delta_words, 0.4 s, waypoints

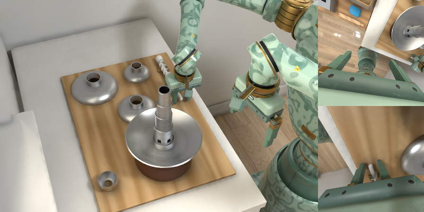R 80 1009 964, -3 99 10, -94 0 -33, 36. L 220 731 615, 0 100 0, -52 0 86, 110. Base. Camera 1045, 0 74 68, 100 0 0

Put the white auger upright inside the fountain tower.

R down 1 tipaway 0 close 36 L right 0
